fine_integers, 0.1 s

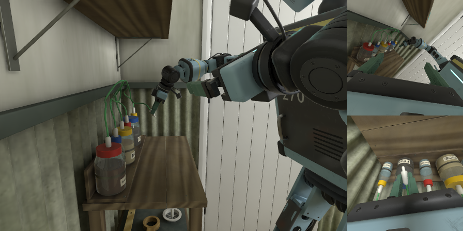R 502 -523 201, 42 -18 -89, 5 98 -17, 15. L 409 145 398, 18 -98 -7, -88 -19 43, 110. Base. Camera 548 502 399, -15 -97 -21, -99 15 0
50159,-52346,20071,203,26928,-2477,1482,40935,14462,39777,15461,-7897,9817,11000,0,0,0

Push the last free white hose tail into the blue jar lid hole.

54207,-53673,22211,2425,24503,-2396,23,40953,14460,39785,15467,-7901,9819,11000,-2,-5,2
